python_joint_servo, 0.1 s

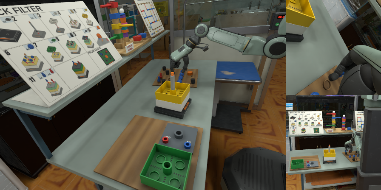R joints 2 11 98 15 -73 -43, 643 39 102, 13 -16 -98, 80 60 0, 24, tips 19 26 148, 20 86 150, 8 53 89, -13 49 80. Torso joints 796. Base. Camera 316 914 494, 50 -70 -50, -85 -52 -12
arm.servo_j([0.029, 0.184, 1.711, 0.264, -1.269, -0.742])
arm.gripper.move(0.024)
arm.move_thumb(0.019, 0.026, 0.148)
arm.move_index(0.020, 0.086, 0.150)
arm.move_middle(0.008, 0.053, 0.089)
arm.move_ring(-0.013, 0.049, 0.080)
torso.move(0.796)
base.move(0.000, 0.000, 0.000)

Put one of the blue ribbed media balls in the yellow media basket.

arm.servo_j([0.067, 0.176, 1.662, 0.299, -1.212, -0.880])
arm.gripper.move(0.023)
arm.move_thumb(0.020, 0.028, 0.148)
arm.move_index(0.020, 0.082, 0.149)
arm.move_middle(0.008, 0.053, 0.088)
arm.move_ring(-0.013, 0.049, 0.079)
